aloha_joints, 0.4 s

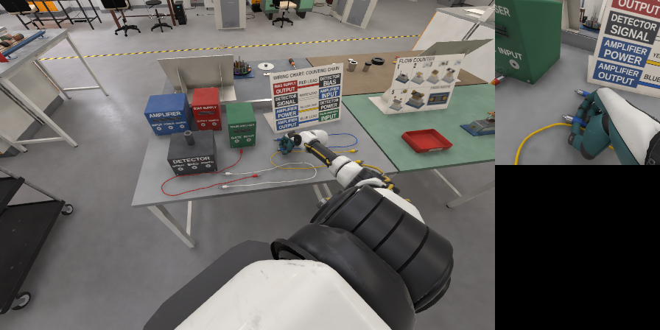R joints -1 52 72 69 -35 16, 432 -570 858, 22 36 -90, 86 -52 0, 1, tips 18 34 106, 19 56 108, 7 44 67, -10 40 60, -21 40 54. Torso joints 441. Base. Head -38 52. Camera 49 -52 1537, 48 -38 -79, -62 -79 0
[-0.024, 0.907, 1.255, 1.202, -0.617, 0.279, 0.01, 0.018, 0.034, 0.106, 0.019, 0.056, 0.108, 0.007, 0.044, 0.067, -0.010, 0.040, 0.060, -0.021, 0.040, 0.054, 0.441, 0.000, 0.000, 0.000, -0.665, 0.907]

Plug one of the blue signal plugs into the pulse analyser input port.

[-0.087, 0.947, 1.396, 1.005, -0.639, 0.617, 0.00, 0.019, 0.047, 0.099, 0.022, 0.042, 0.100, 0.007, 0.044, 0.064, -0.010, 0.042, 0.056, -0.021, 0.041, 0.052, 0.441, 0.000, 0.000, 0.000, -0.664, 0.907]
